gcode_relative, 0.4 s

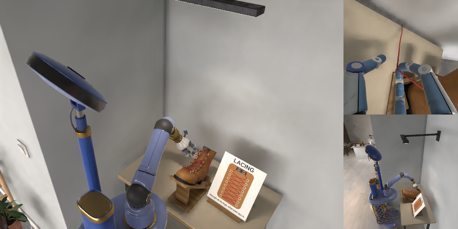R 648 91 914, 38 -50 -78, -31 -86 39, 22, tips 0 -45 147, 6 0 141, -6 0 141. Base. Camera -517 -618 2174, 65 50 -57, 62 -79 2

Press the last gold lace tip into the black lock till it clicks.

G91 G1 X-12.2 Y24.4 Z-2.6 A6.1 B5.7 C2.1 S17.9
